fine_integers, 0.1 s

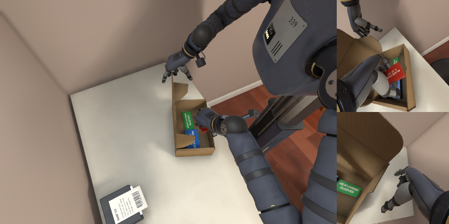R 375 -110 168, -11 -1 -99, 99 4 -11, 72, tips 15 -12 123, 15 105 124, 6 43 74, -10 40 66, -22 39 59. L 259 86 111, 0 -2 -100, -44 90 -2, 28, tips 17 -18 107, 16 -76 108, 6 -45 62, -10 -42 56, -22 -41 51. Base. Camera 411 423 776, 0 -52 -85, -100 1 0
37460,-11033,16784,-21208,-22122,1228,7155,1494,-1232,12297,1478,10530,12364,611,4317,7375,-1000,4023,6623,-2166,3931,5936,25874,8626,11142,7119,-30592,313,2771,1675,-1826,10662,1649,-7647,10759,624,-4547,6239,-999,-4248,5611,-2175,-4122,5102,0,0,0

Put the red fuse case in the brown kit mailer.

37459,-11064,16772,-21209,-22122,1227,7154,1519,-1173,12329,1485,10478,12376,612,4318,7384,-1007,4020,6542,-2123,3915,5880,27600,8723,10433,10299,-29743,195,1267,1575,-2226,10562,1707,-7018,10582,626,-4549,6231,-1046,-4198,5660,-2175,-4222,5102,-8,0,-2
